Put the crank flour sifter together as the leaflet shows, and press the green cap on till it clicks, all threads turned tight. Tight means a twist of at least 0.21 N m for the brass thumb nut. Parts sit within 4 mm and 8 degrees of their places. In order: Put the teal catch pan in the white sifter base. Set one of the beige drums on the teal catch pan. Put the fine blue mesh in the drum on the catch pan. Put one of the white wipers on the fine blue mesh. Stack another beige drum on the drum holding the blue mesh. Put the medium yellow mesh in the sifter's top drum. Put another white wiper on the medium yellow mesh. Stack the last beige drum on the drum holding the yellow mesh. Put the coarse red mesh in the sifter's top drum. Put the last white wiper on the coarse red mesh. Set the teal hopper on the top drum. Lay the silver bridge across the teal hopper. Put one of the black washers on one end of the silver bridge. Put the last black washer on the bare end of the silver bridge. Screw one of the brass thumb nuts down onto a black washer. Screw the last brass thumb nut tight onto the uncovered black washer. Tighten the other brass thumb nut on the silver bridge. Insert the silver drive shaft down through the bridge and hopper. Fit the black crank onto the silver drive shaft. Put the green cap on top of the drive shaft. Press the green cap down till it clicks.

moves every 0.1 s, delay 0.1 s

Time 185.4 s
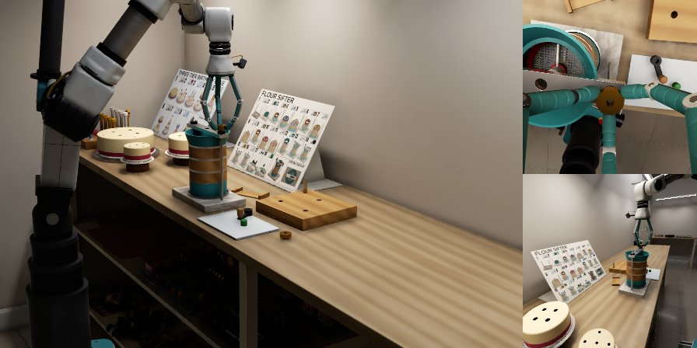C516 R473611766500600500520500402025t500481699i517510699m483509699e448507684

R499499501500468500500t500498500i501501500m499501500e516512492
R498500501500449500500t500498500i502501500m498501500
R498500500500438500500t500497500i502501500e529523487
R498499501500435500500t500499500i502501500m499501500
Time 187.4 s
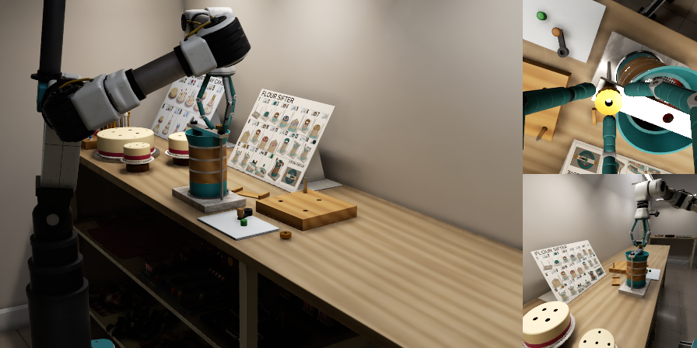C516 R473611767500600501447499585036t500476700i521512699m478512700e479543675

R498499501499434500500
R499499501500433500500e509520503
R499500501500433500500
R499500501500434500500
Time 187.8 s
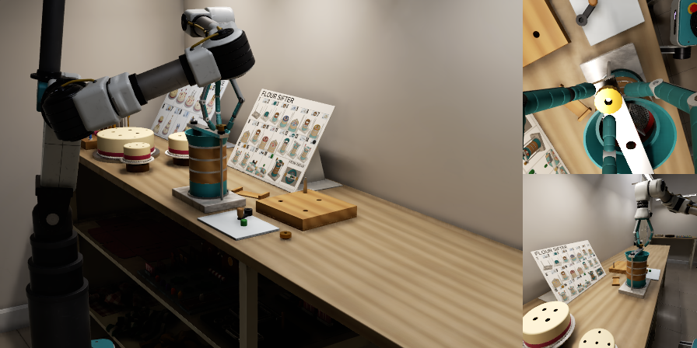C516 R473611767499600500403499523036t500476700i521512699m478512700e482550676

R499500501500434499500e506519502
R498499501500434499500t500505500i496498500m505498500e503510501
R498498500500434499500e501503499
R498499500500446500500t500505500i496498500m505498500e500500499
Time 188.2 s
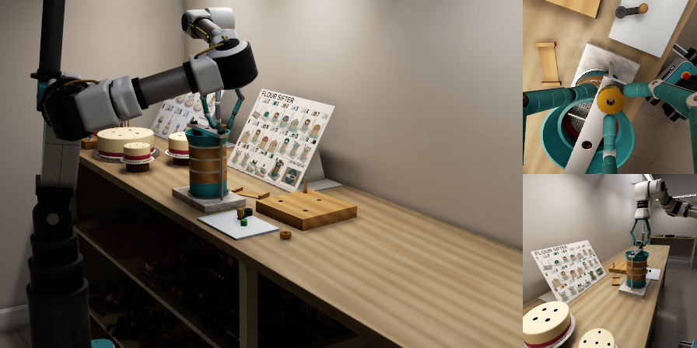C516 R473611767500600500414500448031t500479700i519511699m481511700e484556678

Rt500502499m502499499
R499499501500499500500t500506498i493495498m507496498
R498499501500530500500t500509497i490492496m510494496
R498499501500551500500e497487496
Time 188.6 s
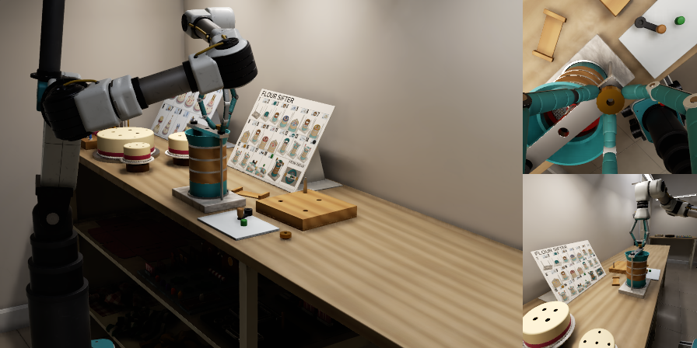C516 R473612767500600500434500425026t500481699i517511699m484509699e484556677

R499499501500562500500t500509498i489494496m509494497
R499498500500565500500m507494497e494482495
R499498500500566500500
R498499500500566500500e492479496
